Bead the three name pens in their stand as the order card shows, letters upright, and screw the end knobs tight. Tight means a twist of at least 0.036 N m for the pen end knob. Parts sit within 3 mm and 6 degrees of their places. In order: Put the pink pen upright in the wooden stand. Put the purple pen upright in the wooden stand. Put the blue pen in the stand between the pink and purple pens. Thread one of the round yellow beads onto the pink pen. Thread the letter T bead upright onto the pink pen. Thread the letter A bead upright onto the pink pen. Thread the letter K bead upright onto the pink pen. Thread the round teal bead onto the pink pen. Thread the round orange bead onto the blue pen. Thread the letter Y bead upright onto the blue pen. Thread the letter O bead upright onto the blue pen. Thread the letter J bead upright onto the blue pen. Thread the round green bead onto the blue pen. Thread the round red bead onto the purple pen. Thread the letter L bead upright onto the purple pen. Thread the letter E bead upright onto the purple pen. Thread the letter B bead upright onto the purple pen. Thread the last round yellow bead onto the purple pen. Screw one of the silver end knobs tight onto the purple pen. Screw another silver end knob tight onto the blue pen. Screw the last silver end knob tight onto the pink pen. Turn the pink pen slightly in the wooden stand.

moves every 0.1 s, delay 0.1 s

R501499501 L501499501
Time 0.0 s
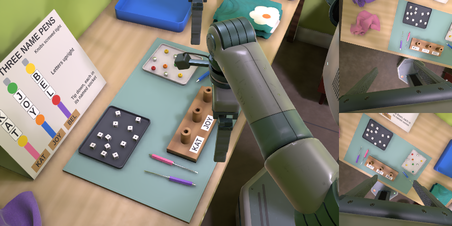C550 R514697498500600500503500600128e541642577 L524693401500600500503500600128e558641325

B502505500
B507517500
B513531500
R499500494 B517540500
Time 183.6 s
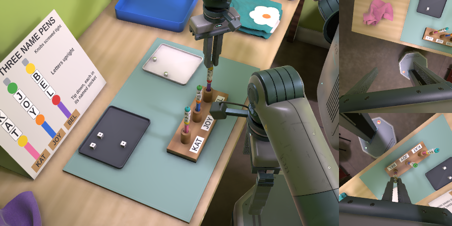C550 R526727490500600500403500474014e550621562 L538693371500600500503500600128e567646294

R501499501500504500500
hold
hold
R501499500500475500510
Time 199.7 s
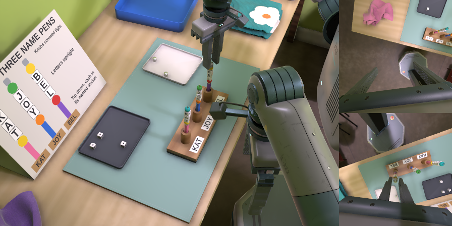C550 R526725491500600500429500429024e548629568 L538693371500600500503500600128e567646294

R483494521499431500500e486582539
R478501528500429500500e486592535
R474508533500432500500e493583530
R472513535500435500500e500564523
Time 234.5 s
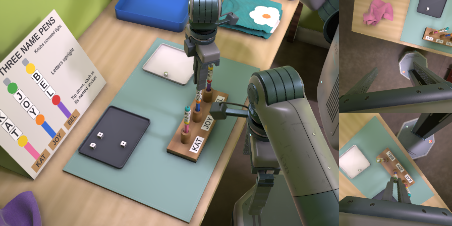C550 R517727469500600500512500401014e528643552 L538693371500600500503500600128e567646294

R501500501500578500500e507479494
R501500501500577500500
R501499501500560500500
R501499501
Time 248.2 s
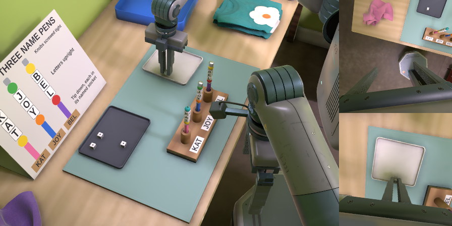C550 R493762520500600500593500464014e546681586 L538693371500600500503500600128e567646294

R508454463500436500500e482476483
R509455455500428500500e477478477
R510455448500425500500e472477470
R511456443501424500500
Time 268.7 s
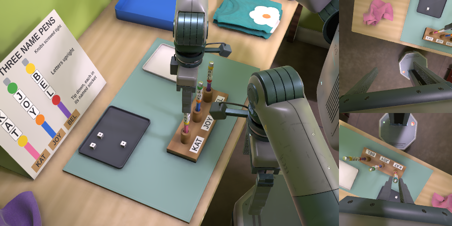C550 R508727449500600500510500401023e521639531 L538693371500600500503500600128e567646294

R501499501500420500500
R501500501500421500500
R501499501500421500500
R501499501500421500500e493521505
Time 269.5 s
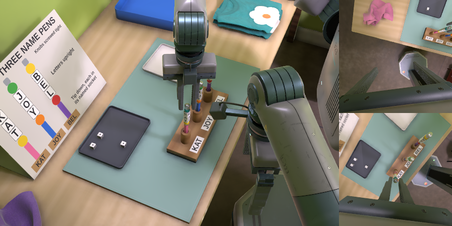C550 R508727449500600500597500526023e516653533 L538693371500600500503500600128e567646294

R501500501500421500500
R501499501500421500500e496516502
R501499501500421500500
R501499501500422500500
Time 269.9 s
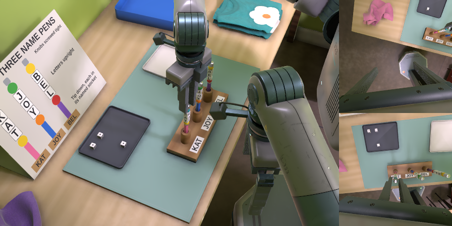C550 R508727449500600500544500590023e515658534 L538693371500600500503500600128e567646294

R501499501500422500500
R501499501500422500500e496517498
R501500501500421500500
R501500501500428500500
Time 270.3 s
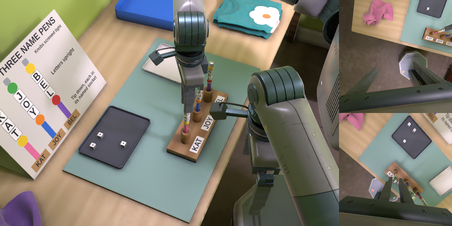C550 R508727449500600500461500592023e514663534 L538693371500600500503500600128e567646294

R501500501500450500500
R501499501500473500500e499503499
hold
hold
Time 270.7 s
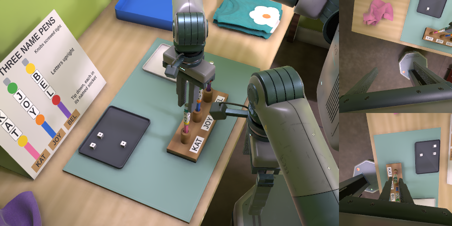C550 R508727449500600500419500559023e513665534 L538693371500600500503500600128e567646294

hold
hold
R501499501500524501487
R501500500500547501500
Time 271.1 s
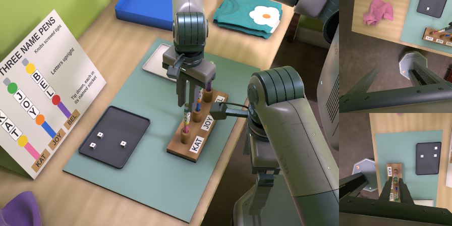C550 R508727449500600500419500558023e513665534 L538693371500600500503500600128e567646294

R501500500500567500500e502489499
R502500500500575500500
R501500501500578500500
R501500501500578500500e503486499
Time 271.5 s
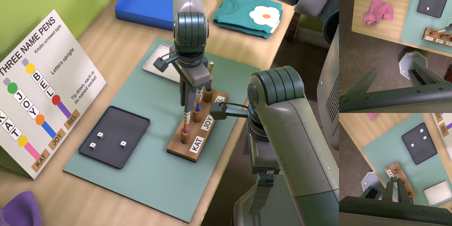C550 R508727449500600500474500597013e514661533 L538693371500600500503500600128e567646294

R501500501499578500500
R501500501499579500500
R501499501499579500500e504485499
R501499501500579500500
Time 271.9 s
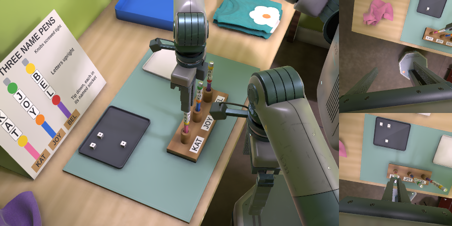C550 R508727449500600500556500583014e515656534 L538693371500600500503500600128e567646294

R501499501500578500500
R501499501500578500500e505481497
R501499501500578500500
R501499501500579500500
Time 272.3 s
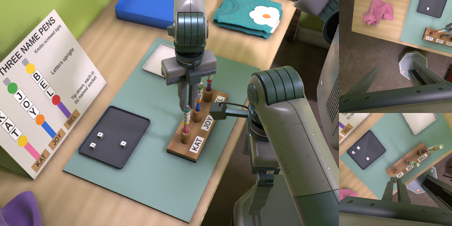C550 R508727449500600500599500512014e517650533 L538693371500600500503500600128e567646294

R501499501500579501500
R501499501500579501500e507479496
R501499501500579501500
R501499501500580500500
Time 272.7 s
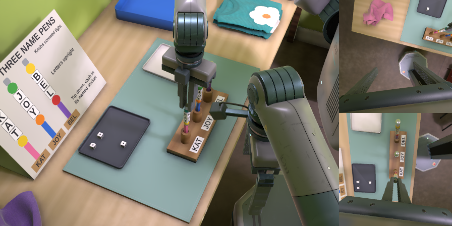C550 R508727449500600500581500441014e518646532 L538693371500600500503500600128e567646294

R501499501500581500500e508477493
R500499501500582500500
R501499501500582500500
R501499501500582501500
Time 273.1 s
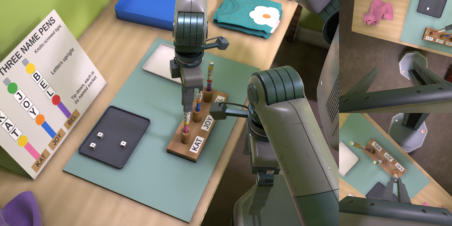C550 R508727449500600500495500400014e522636530 L538693371500600500503500600128e567646294

R501499501500582501500e512473488
R501499501500582500500
R501499501500575500500
R501499501500553500500
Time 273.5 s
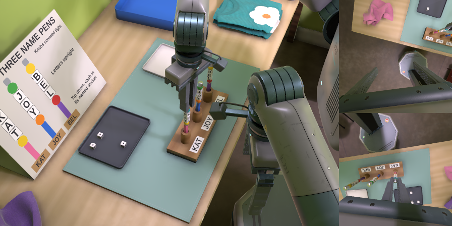C550 R508727449500600500419500441014e526628526 L538693371500600500503500600128e567646294

R501499502500529500500
hold
hold
hold
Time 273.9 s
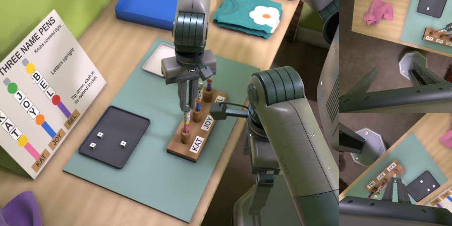C550 R508727449500600500404500473014e527625525 L538693371500600500503500600128e567646294

hold
R501499500500475500510
R501499500500450500500
R501499500500429500500e487525511
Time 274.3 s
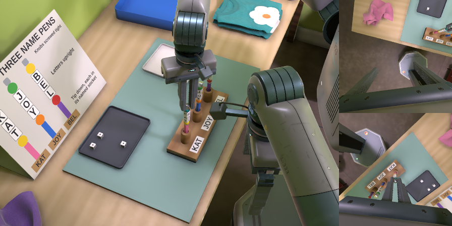C550 R508727449500600500407500463024e526628526 L538693371500600500503500600128e567646294

R501500501500422500500
R501500501500419500500
R501499501500418500500
R501499501500418500500e489527508
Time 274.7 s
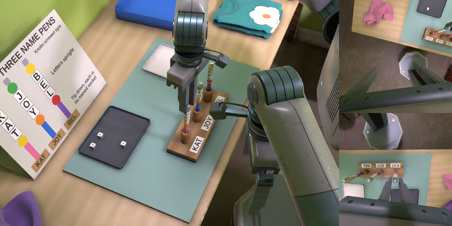C550 R508727449500600500466500406024e522636529 L538693371500600500503500600128e567646294

R501499501499418500500
R501500501499419500500
R501500501499420500500e492523506
R501499501500421500500
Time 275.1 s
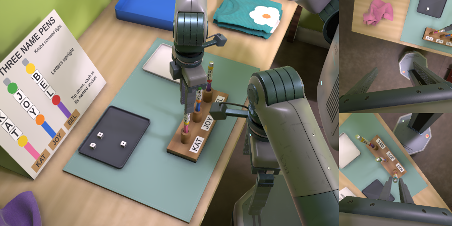C550 R508727449500600500542500409024e520642531 L538693371500600500503500600128e567646294

R501499501500421500500
R502499501500421500500
R501500501500421500500e494521503
R501500501500422500500
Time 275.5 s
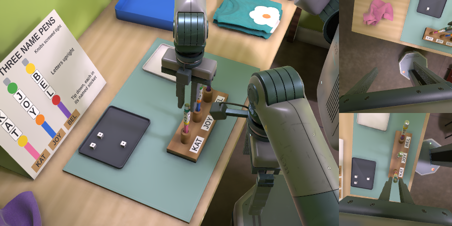C550 R508727449500600500599500484024e517650533 L538693371500600500503500600128e567646294

R501499501500422500500
R501499500500422500500
R501499501500421500500e495518501
R501500501500421500500
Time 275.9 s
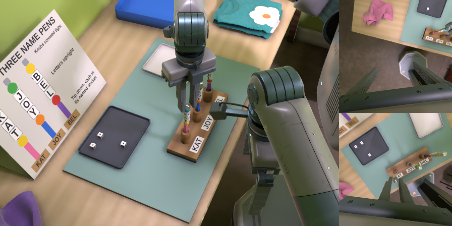C550 R508727449500600500577500563024e515656533 L538693371500600500503500600128e567646294

R501499501500421500500
R501500501500422500500e496516500
R501499501500422500500
R501499501500422500500
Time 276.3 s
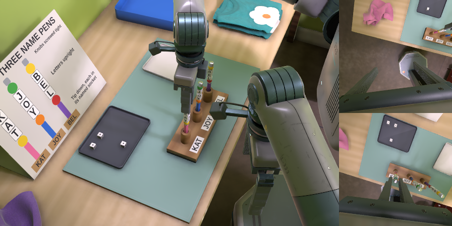C550 R508727449500600500503500600024e514661534 L538693371500600500503500600128e567646294

R501499501500421500500
R501499501500428500500e497513498
R501500501500450500500
R501499501500473500500
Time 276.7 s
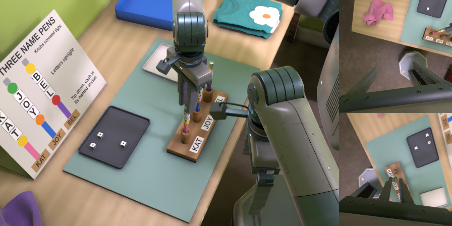C550 R508727449500600500428500570024e513665534 L538693371500600500503500600128e567646294

hold
hold
hold
hold
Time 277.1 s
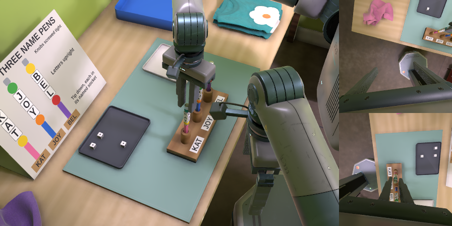C550 R508727449500600500419500558024e513666534 L538693371500600500503500600128e567646294

R501499501500500501495
hold
R502499501500500500495
R501500501500500500500
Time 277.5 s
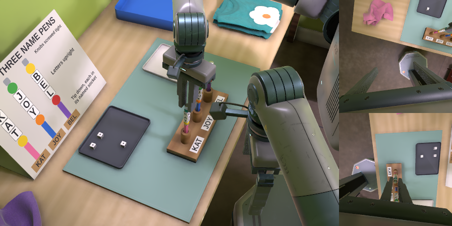C550 R508727449500600500419500558015e513666534 L538693371500600500503500600128e567646294

R501500501500500500495
hold
R501500501500500500496
hold
R501500501500507500500
R501500501500528500500
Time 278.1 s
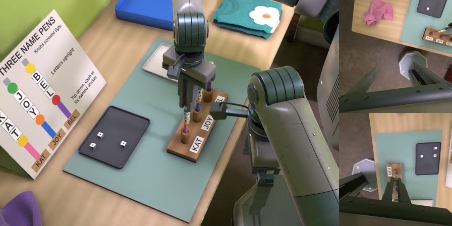C550 R508727449500600500419500558014e513666533 L538693371500600500503500600128e567646294

R502500501500551500500
R502500501500568500500e503487501
R501500501500575500500
R501500501500577500500
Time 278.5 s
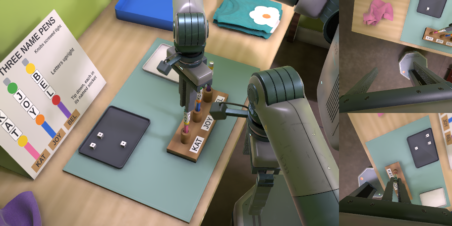C550 R508727449500600500459500591014e514662533 L538693371500600500503500600128e567646294

R501500501500578500500
R501500501500579500500e503486500
R501500501500579501500
R501500501500579501500
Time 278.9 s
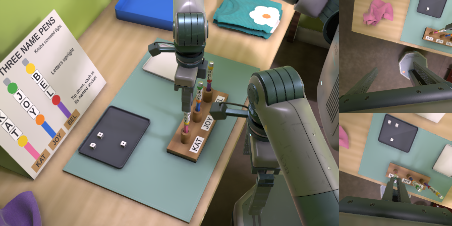C550 R508727449500600500541500591014e515658533 L538693371500600500503500600128e567646294

R501500501500578501500e504484499
R501500501499578500500
R501500501499578500500
R501500500499578500500e505483497
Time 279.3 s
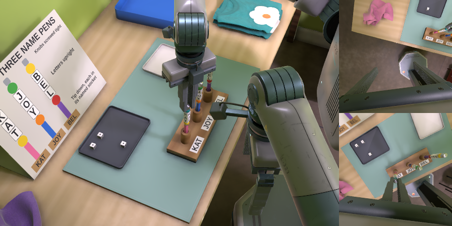C550 R508727449500600501592500539014e516654533 L538693371500600500503500600128e567646294

R501500501500579500500
R501500501500579500500
R501500501500579500500e507478495
R500500501500578500500
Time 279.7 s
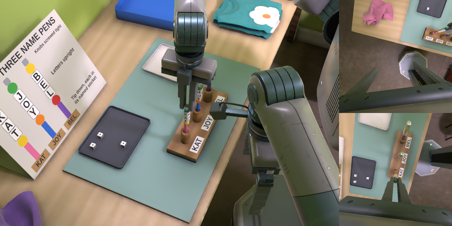C550 R508727449500600500584500446014e518646532 L538693371500600500503500600128e567646294

R501500501500578501500
R501500501500579501500
R501500501500580500500
R501500501500581500500e509476491
